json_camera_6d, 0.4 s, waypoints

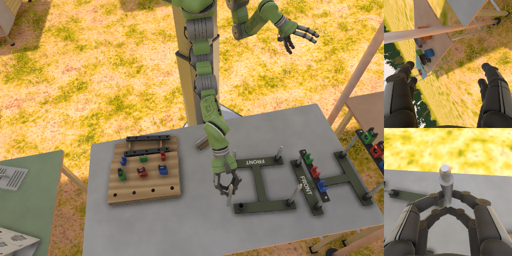R 141 238 994, 22 94 28, -97 25 -8, 9, tips 18 -12 146, 18 13 145, -18 5 143, -18 -5 143. L 550 -416 1287, 78 55 30, -41 8 91, 126, tips 18 74 147, 18 -74 147, -18 -74 147, -18 74 147. Base. Camera 1139, -9 -57 -81
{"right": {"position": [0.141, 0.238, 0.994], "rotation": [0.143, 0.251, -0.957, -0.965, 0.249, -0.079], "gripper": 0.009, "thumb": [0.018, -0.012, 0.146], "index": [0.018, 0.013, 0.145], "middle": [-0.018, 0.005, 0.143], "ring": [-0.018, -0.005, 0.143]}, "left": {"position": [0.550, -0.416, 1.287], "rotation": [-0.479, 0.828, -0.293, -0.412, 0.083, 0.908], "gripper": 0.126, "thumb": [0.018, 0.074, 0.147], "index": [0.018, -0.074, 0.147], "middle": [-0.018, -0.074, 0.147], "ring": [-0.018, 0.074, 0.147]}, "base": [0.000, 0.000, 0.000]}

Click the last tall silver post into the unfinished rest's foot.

{"right": {"position": [0.172, 0.241, 0.991], "rotation": [0.138, 0.246, -0.959, -0.966, 0.247, -0.075], "gripper": 0.000, "thumb": [0.018, 0.010, 0.135], "index": [0.018, -0.017, 0.129], "middle": [-0.018, -0.017, 0.130], "ring": [-0.018, 0.016, 0.130]}, "left": {"position": [0.550, -0.416, 1.287], "rotation": [-0.479, 0.828, -0.293, -0.411, 0.083, 0.908], "gripper": 0.126, "thumb": [0.018, 0.074, 0.147], "index": [0.018, -0.074, 0.147], "middle": [-0.018, -0.074, 0.147], "ring": [-0.018, 0.074, 0.147]}, "base": [0.000, 0.000, 0.000]}
